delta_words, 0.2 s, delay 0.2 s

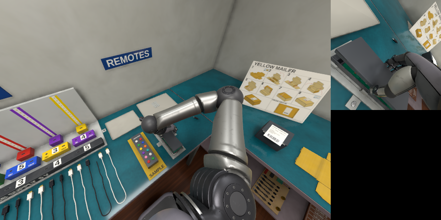R 8 529 319, -2 100 -1, 80 2 60, 51, tips 14 6 105, 18 70 106, 4 71 105, -10 70 102. Base. Head -36 47. Camera 590, 0 73 68, 100 0 0

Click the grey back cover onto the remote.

R down 15 ccw 1 close 15t501544486i499472494m500485497r500494499 B500500500
